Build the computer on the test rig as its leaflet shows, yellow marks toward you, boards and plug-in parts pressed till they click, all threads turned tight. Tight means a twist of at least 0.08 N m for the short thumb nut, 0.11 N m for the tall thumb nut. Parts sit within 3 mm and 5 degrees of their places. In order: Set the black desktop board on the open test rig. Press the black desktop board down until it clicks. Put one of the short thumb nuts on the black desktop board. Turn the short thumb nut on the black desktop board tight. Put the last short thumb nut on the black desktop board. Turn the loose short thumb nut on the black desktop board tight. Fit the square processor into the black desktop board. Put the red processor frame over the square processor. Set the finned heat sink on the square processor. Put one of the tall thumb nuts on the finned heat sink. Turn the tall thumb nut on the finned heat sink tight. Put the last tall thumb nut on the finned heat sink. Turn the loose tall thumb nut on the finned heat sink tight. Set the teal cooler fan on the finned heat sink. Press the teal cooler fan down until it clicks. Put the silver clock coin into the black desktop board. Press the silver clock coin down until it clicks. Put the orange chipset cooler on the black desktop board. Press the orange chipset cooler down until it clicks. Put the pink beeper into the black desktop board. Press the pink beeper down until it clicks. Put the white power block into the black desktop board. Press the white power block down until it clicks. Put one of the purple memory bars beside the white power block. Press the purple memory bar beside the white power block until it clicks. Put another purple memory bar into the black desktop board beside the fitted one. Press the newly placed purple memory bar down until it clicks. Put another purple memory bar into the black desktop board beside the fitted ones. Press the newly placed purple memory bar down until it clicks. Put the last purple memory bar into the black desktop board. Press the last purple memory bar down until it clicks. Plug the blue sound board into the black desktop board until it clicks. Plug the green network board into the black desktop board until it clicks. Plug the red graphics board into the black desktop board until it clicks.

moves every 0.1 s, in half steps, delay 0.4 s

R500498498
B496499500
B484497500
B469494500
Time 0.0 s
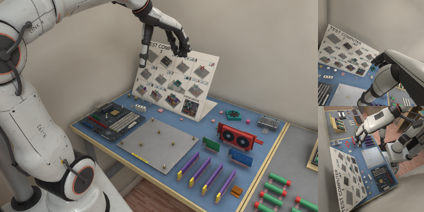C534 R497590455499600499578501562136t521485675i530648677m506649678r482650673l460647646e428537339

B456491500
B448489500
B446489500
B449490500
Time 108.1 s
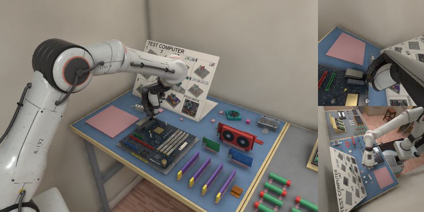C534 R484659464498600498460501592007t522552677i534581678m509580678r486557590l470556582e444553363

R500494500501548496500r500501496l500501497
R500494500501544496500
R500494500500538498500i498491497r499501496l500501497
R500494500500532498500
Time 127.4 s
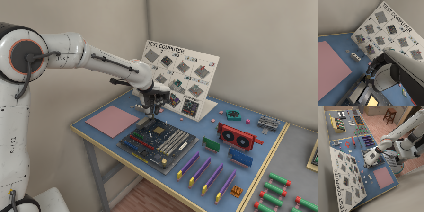C534 R484658463500600500531500595016t522548677i533585678m509586678r486557593l469556583e430544354

R500498498500434502500l500500501
R500498498500424502500
R500500498500416502500
R501502496500410502500
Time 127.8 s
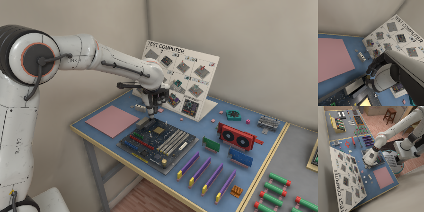C534 R484658464500600500495500600017t522547677i533585678m509586678r486557593l470556584e436547357

R501502496497412503500
R500504498497412503500
R500506498497416503500
R500504498495446503500
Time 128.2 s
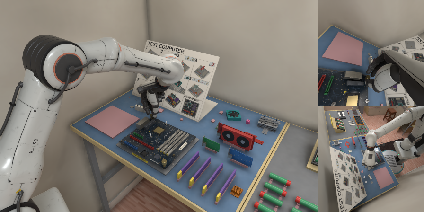C534 R484658464501600501437500578017t522547677i533585678m509586678r486557594l470556585e447557366

hold
R499498496498498502500
R499500496
hold
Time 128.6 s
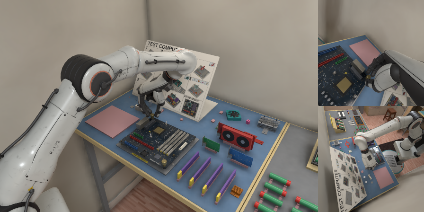C534 R485659464500600502406500534017t522547677i533585678m509586678r486557594l470556585e454570376

hold
hold
Rt500505500i500497501m500495500
R498498498500504500500m500494500
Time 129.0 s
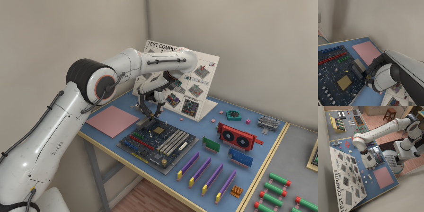C534 R485659464499600500405499531017t522547677i533585678m509586678r486557594l470556585e455574379

R498498498500510500500t500505500i500495500m500494500
R499496496500520500500t500500499i500494499m500499499
R501498496500546500500t500500499i500494499
R500498498500572500500t501509498i499497499m500495498r500500499l501500499
R501496496502584498500t502517496i499496498m500491497r500500496l501500496
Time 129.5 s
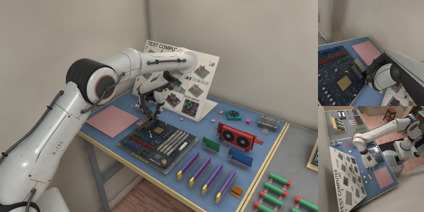C534 R484659464499600500406499534011t521550677i534582678m509581679r486557594l470556585e455573378

R501496496502592498500t502522493i498494497m499489496
R501496496504592499500i498492497r500500496l501501496
R498496498505584497500r500500496l501501496
R498494498503578497500t502519494r500500496
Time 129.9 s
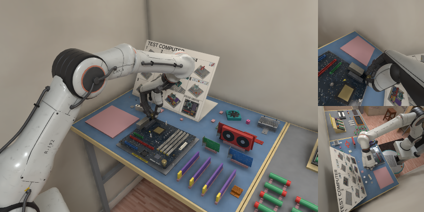C534 R484659464499600499432500573008t521551677i534579678m509580678r486557592l470556583e449560369

R500494500503566497500r500501496l500501497
R500494500501556496500r500501496l500501497
R500494498500548498500
R500494498500542498500r499501496l500501497
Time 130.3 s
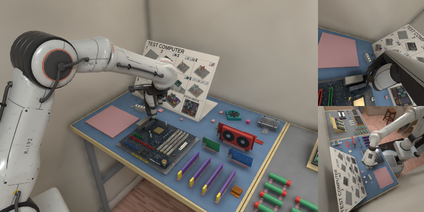C534 R484659463498600499489501599006t521552676i534579678m508580678r486557587l470557578e438548358

R500494500501538496500
R500494500501532496500
R500494500500532498500i498491497m500491496r500502499l500501499
R500494500500530500500
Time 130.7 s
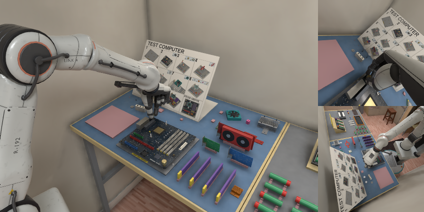C534 R484659463498600500528501596006t522552677i534580678m508579678r486558582l470558574e431545355

R500494500500530500500
R500494500500530498500r499502499
R500494500500532498500
R500494500500536500500
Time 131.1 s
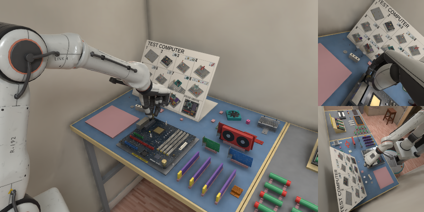C534 R484660463499600500550501586006t522552677i534580678m508579678r486559580l469560573e428544354

R500494500498540500500
R500494500498552498500
R500494500498564498500
R500494500498572500500
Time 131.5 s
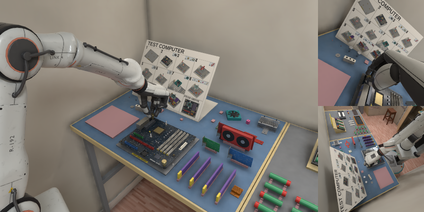C534 R484660463498600501570501571006t521552677i534579678m508579678r485561579l469560572e426544355

R502494500498582500500
R502494500498588498500
R502494498498592500500
R502496498498594500500
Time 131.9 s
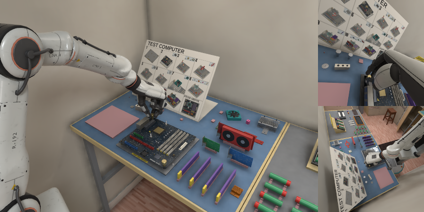C534 R484659464499600500594501533006t521552677i534579678m508580678r485561579l469560572e424546361

R500496498498570500500
R500496498498532502500
R500496498498508502500
hold
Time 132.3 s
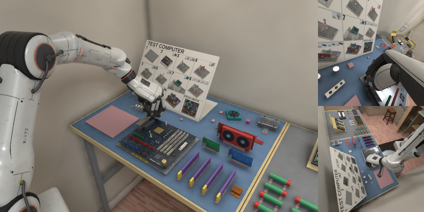C534 R484659464500600501594501466006t521551677i534579678m508579678r485561579l469560572e425556377

Rm500492496
Rt501509497i499496498m500496498
R501494496500498500500t500499500i500501500m499500500
R501494496500490500500m500501500
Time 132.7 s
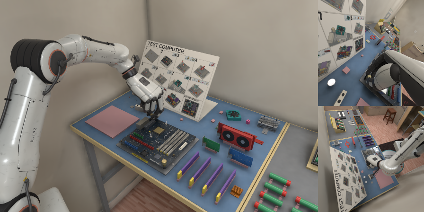C534 R484659464500600500588500453006t521552677i534579678m509579678r485561579l469560572e426560381

R501494496500480500500t500499500i500502500m500502500
R499494496500458500500t500499500i500502500m500502500
R499494496500428500500t500498500i500504500m500503500
R499494496500412500500t500497499i500504500m500505499r500499502l500500503
R499496496500406498500m501504499r500497509l501497507
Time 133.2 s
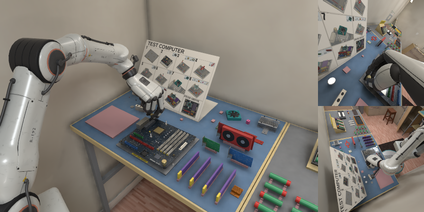C534 R484659464500600500592500460011t521549677i534580678m508581679r485561579l469560572e426558379

R497498495502412498500t501500500m501502500r500498506l502495506
R497498493502422500500r501496506l501498506
R499496494502434500500t500501500r500498505l500501504
R501498494502444500500t500501500r500498504l500501504
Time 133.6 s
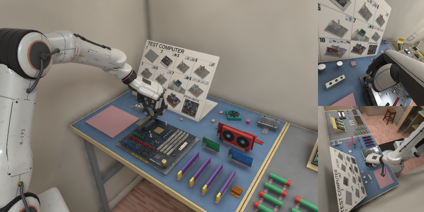C534 R485658464500600499598500520018t521546676i534585678m508586678r486559583l469559576e424548365

R501498496502456500500r500500503
R501498496502464502500r500501502
R501498496502466502500r500501502l501499501
R501498496502468500500
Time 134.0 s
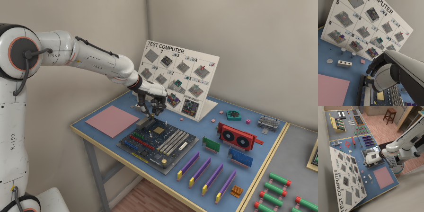C534 R484658464500600499574500567017t521547677i534585678m509586678r486556591l469557582e425544356

R501498494502470500500
R501498496502472502500
R501498496500470502500
R498500498500468502500
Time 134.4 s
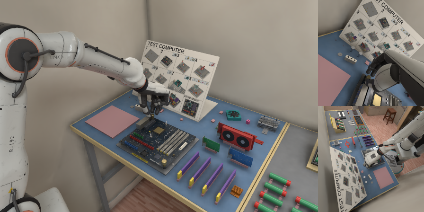C534 R484658464500600499554500584017t521547677i534585678m509586678r486556593l470556584e427543354

R500498498502466502500
R500498498502462502500
R501498496502454502500
R498498498502448502500
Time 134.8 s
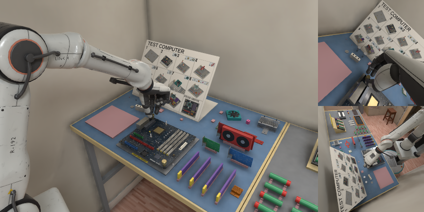C534 R484658463500600499533501594017t522548677i534585678m509586678r486557593l470556584e430544354

R498498498500438502500
R500498498500428502500
R500500498500420502500
R500502498499412504500
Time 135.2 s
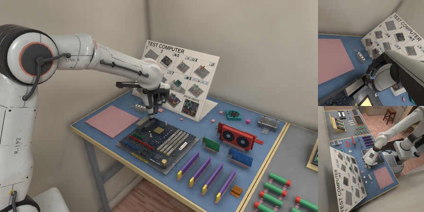C534 R484658464501600500499500600017t522548677i534585678m509586678r486557593l470556584e435547356

R498502498499410504500
R501504496497412503500
R501504496497414503500
R500504498497432503500
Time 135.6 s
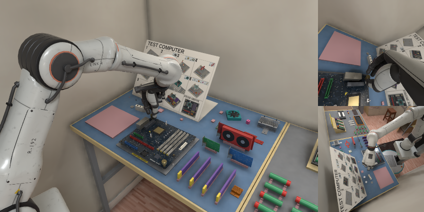C534 R484658464501600501443500582017t522548677i534585678m509586678r486557593l470556584e446556365

R498502498495468503500
R497500497496492501500
hold
hold
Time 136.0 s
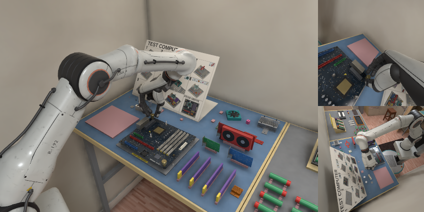C534 R485659464500600502406500534017t522548677i534585678m509586678r486557593l470556584e455572377

hold
Rt500503500i500498500m500497500
R501498496500504500500t500505500i500496500m500494500
R501498496500510500500t500505500i500495500m500494500
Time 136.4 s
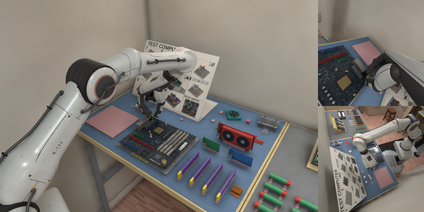C534 R485659464500600500405500531017t522548677i534585678m509586678r486557593l470556584e455574379

R498498498500520500500t500500499i500495500m500498500
R498498498502546500500t500502499i500499500m500497499
R499498496502572500500t501510498i499498499m499495498r500501499l500500499
R499496496502586500500t502517496i498495498m499493497r500500496l500500496
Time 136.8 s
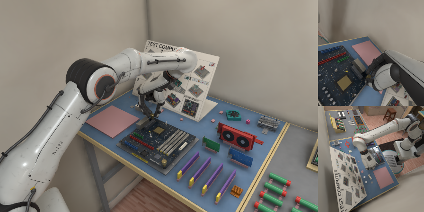C534 R485659464500600500406500534010t521550677i534582678m509583679r486557593l470556584e455573378

R498496498502590498500t503521494i498492497m499490496r500500496l501501496
R498496498502590498500r500500496l501501496
R498494498502586498500t502520493i498491497m500491496r500500496l501501497
R498494498503580497500r500501496l501501497
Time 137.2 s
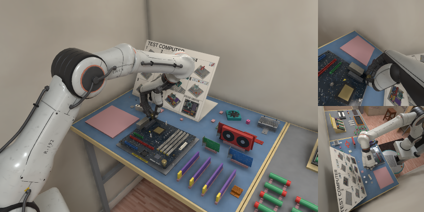C534 R485659464499600499432500573008t521552677i534581678m509581678r486557592l470556583e449560369

R498494500503566497500r500501496l500501497
R500494500503554497500i498490497r500501496l500501497
R500494500503548497500
R500494500503542497500r499501497l500501497
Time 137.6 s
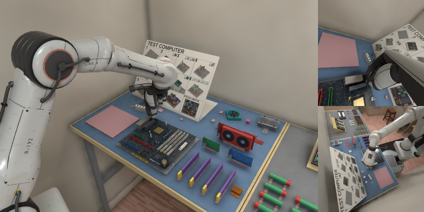C534 R484659463498600499490501600006t520553677i534581678m509580678r486557586l470557578e438548358

R500494500500538498500
R500494500500534498500r499502498l500501498
R500494502500532498500
R500494502500530498500
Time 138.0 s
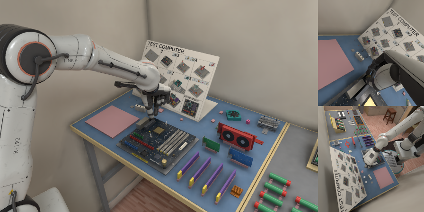C534 R484660463499600500527500596006t521553677i534580678m509580678r486558582l470558574e431545355

R500494500500528498500r500502499
R500494502500530498500
R500494502500532498500
R500494502500536498500
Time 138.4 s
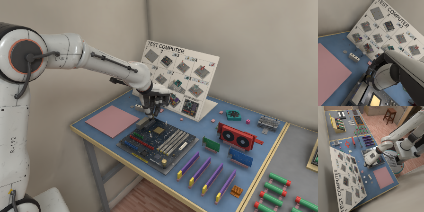C534 R484660463498600500550501586006t520552677i534580678m509580678r486560580l469559573e428544354

R500494502498540498500
R500494502498550500500
R500494502500562500500t504520493i498491496
R500494502500572498500
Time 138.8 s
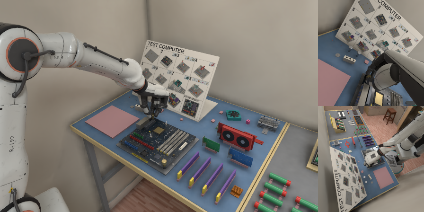C534 R484660463499600500567501574006t520552677i534580678m509580678r486561580l469559572e427544355

R502494502498582498500
R502494502498588498500
R502494500498592500500
R502494500498592500500
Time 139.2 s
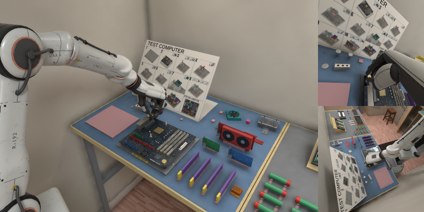C534 R484660463498600501594501533006t520552677i534580678m509580678r486561580l469559572e424546361

R502494500498568500500
R502494498498530500500
R502494498
R502494498498500500500
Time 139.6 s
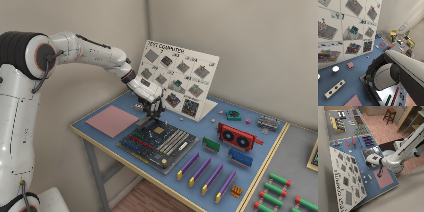C534 R484659464499600501594501465006t521552677i534580678m509580678r486561580l469559572e425556377

hold
Rt504519494
Rt502509497i499496498m500496498
R502494498500498498500t500499500i500501500m500501500
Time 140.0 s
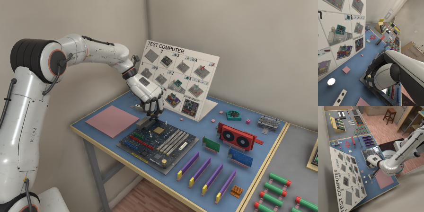C534 R484660464499600500588501453006t521552677i534580678m509580678r486561580l469559572e426560381

R502494498500490498500
R500494498500480498500t500499500i500502500m500502500
R500492498500456500500t500499500i500502500m500502500
R501492496500428500500t500498499i500504500m500503500
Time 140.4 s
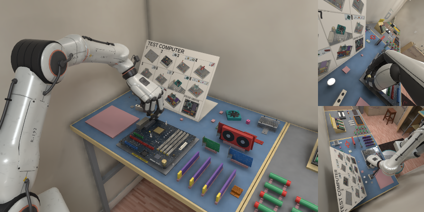C534 R484659464499600500589500453008t521551677i534581677m509580678r486561580l469559572e426560381

R501492496502412500500t500497499i500502500m500504499
R499494496502408500500m500503500
R499496496502410498500t500499500m500502500r500498503l500499502
R497496495502424498500t501501500i500501500r500499505l500499505
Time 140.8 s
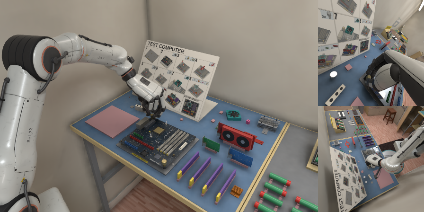C534 R485659464500600499599500485014t521548677i534583678m509583678r486561580l469559572e425553373

R499496494502436500500r500496507l500498505
R499498496502444500500r500498508l502496506
R501498496504454501500r500499507l502497505
R501496496504462501500l501499505
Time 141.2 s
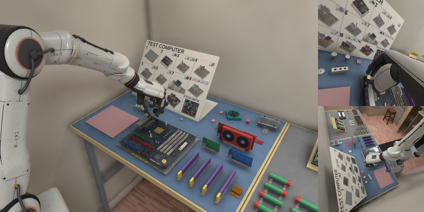C534 R484659464500600499587501549018t521546676i534585678m509586678r486559583l469558575e424545359

R503496495502466500500r500500503l500500502
R503498497502470500500t500499501l500501502
R501498496502472502500
R501498496500470502500
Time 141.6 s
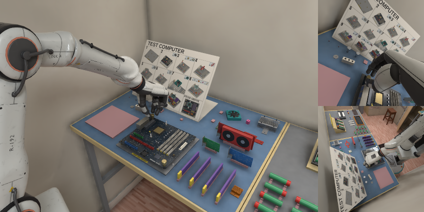C534 R484659464500600499564500577017t522548676i534585678m509586678r486557591l470555582e426543354

R500498498500470502500
R498498498502468502500
R501498496502464500500t499499500
R500498498502460500500
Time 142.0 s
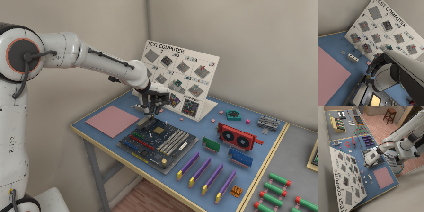C534 R484658463500600499544500590016t522548677i534585678m509586678r486557593l470556584e428544354

R500498498502454502500
R500498498502448502500
R500498498500440502500
R500498498500428502500
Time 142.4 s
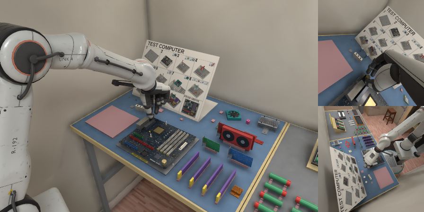C534 R484658463501600500519500598017t522547677i534585678m509586678r486557593l470556584e432545355

R500498498500416502500
R500500498499412504500t500499500
R500502498499410504500
R500504498499410504500
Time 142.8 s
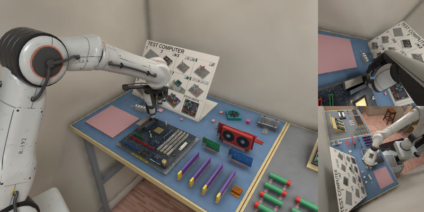C534 R484658464501600500473500596017t521548677i534585678m509586678r486557593l470556584e440550360

R500504498497414503500r500500501
R500504498498432502500
R498502498498466502500
hold
